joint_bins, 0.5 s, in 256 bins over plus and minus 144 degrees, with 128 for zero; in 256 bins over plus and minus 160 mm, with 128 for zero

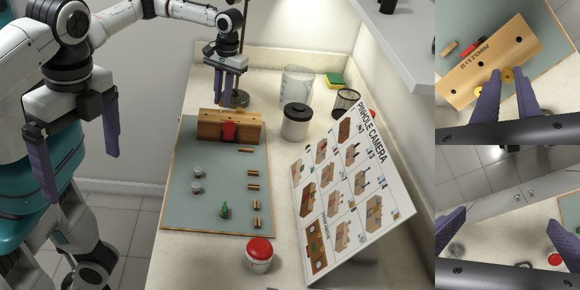R joints 132 48 -87 113 -49 108 -90, 312 -195 332, 0 0 -100, 29 96 0, 128. L joints 111 76 -106 100 95 -94 94, 422 440 126, 0 0 -100, -94 33 0, 20. Torso joints 361. Base. Camera 612 -649 789, -14 79 -60, 97 23 8

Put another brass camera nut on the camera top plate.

128 128 128 128 128 128 128 255 126 128 128 128 127 130 128 1 128 128 128 128
